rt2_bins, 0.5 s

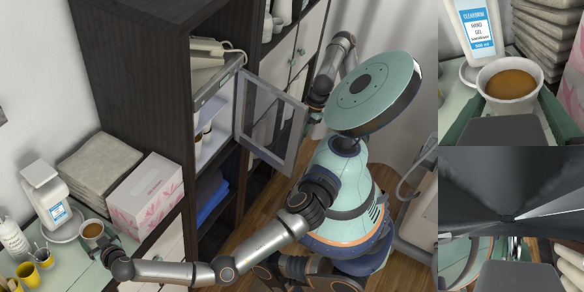R 203 -39 147, 9 32 -94, 97 -26 0, 8. L 597 598 46, 88 -27 -38, -29 -96 0, 68. Camera -102 974 1230, 36 -57 -74, -84 -54 2

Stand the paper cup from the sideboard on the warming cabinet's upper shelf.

0 127 101 128 127 128 147 254 128 128 128 128 128 127 57
